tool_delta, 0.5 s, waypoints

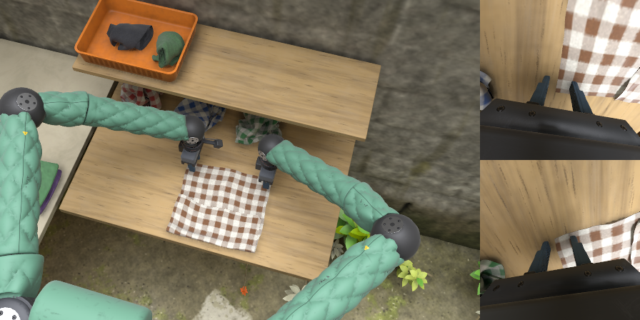R 104 1690 810, -1 100 -3, -27 -3 -96, 40. L -147 1690 874, -1 100 -4, -27 -4 -96, 40. Base. Camera 1705, 0 89 46, 100 -1 0

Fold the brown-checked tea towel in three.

R500500504 L500500504 B500500500
